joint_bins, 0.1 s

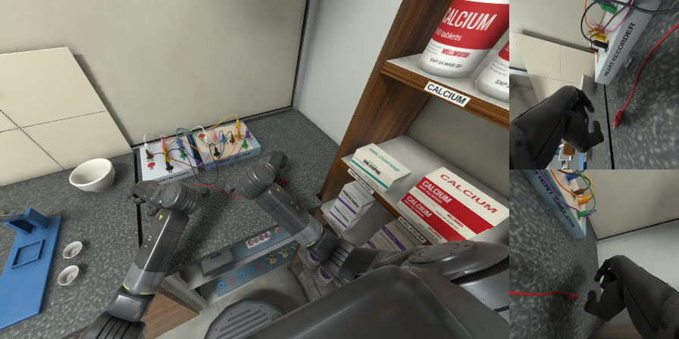R joints 17 14 -28 113 -40 -99 21, 454 -280 61, 4 -62 -78, 92 -28 27, 9, tips 18 29 107, 17 65 108, 7 43 74, -10 40 66, -22 39 59. L joints 25 3 -39 96 -45 -100 27, 493 171 44, 7 64 -77, -94 -21 -26, 9, tips 18 -30 106, 18 -64 108, 7 -44 74, -10 -40 66, -21 -39 60. Torso joints 380. Base. Camera 65 -30 571, 62 -25 -74, -37 -93 0

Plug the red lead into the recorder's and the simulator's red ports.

130 129 127 122 129 124 120 26 128 128 128 128 128 128 128 128 128 128 128 128 128 128 128 135 121 127 114 128 119 126 24 128 128 128 128 128 128 128 128 128 128 128 128 128 128 128 128 128 128 128
